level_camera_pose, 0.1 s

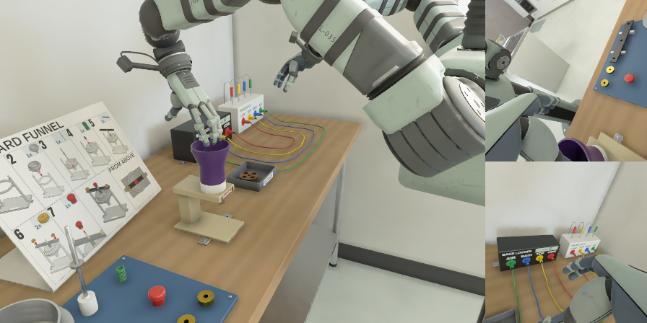R 110 211 1025, -50 86 -9, -17 1 99, 73, tips 13 -3 104, 20 82 105, 5 82 105, -8 34 55. L -116 221 648, -10 99 12, -70 -16 70, 81, tips 13 27 93, 18 -105 96, 3 -105 95, -11 -106 92. Base. Camera 1289, -1 40 91, 100 3 0
R528553506450586491483501599073t500500500i500500500m500500500r500500500 L471555412490599512430484570081t500500500i500500500m500500500r500500500 B500500500

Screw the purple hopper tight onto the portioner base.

R527553506450586491483501599072i500499500 L465553403483596520417475549081i500497496
